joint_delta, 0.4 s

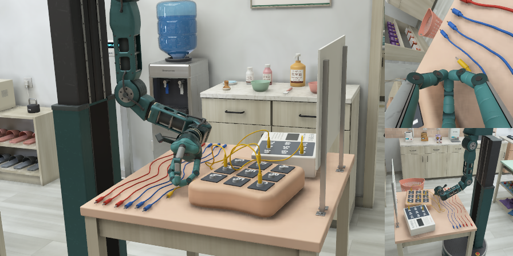R joints -9 -8 77 -89 -94 -69, 314 -188 44, 7 -76 -64, -6 64 -77, 0, tips 0 -10 150, 6 4 150, -7 4 150. Torso joints 794. Base. Camera 912 -1449 552, -39 89 -24, 92 39 -4

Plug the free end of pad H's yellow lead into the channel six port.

R521477544517528481520t500491502i510506502m491506502 B500500500
